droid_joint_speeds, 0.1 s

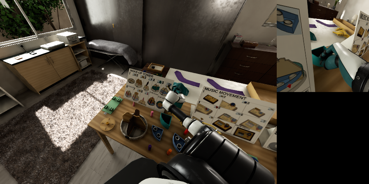R joints -3 44 80 -5 -75 119, 358 -658 89, 29 -23 -93, -31 -94 13, 0, tips 15 39 124, 24 51 126, 6 52 125, -10 40 61, -21 40 54. Torso joints 433. Base. Head -34 43. Camera 60 -53 741, 60 -41 -68, -56 -83 0

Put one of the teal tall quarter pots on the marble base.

[0.00, 0.00, 0.00, 0.00, 0.00, 0.00, 1.00, 0.000, 0.000, 0.000, 0.000, 0.000, 0.000, 0.000, 0.000, 0.000, 0.001, 0.010, -0.014, 0.000, 0.000, 0.000, 0.000, 0.000, 0.000, 0.00, 0.00, 0.00]
